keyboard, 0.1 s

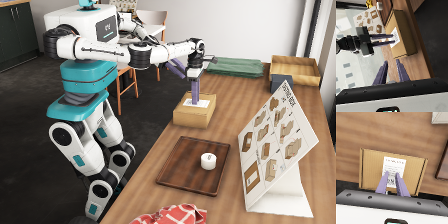R 122 604 1262, 3 100 -1, -31 0 -95, 25. L 72 524 1413, 70 45 -55, -35 89 28, 30. Base. Camera 685, -1 47 88, 100 1 0

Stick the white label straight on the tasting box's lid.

R> a9 r1 w2
